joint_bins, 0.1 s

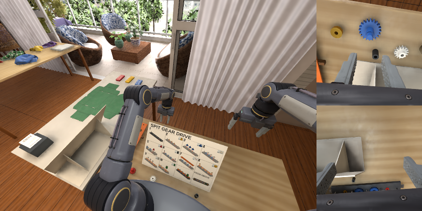R joints -5 22 1 87 -21 74 12, 481 -239 1122, 0 0 -100, 0 -100 0, 110. L joints -4 63 -4 61 -16 71 14, 571 171 898, -23 -1 -97, 5 -100 0, 40. Torso joints 581. Base. Camera 51 28 1598, 66 25 -71, 35 -94 0

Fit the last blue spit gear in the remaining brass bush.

128 128 128 128 128 128 128 255 129 133 128 126 128 125 127 92 128 128 128 128
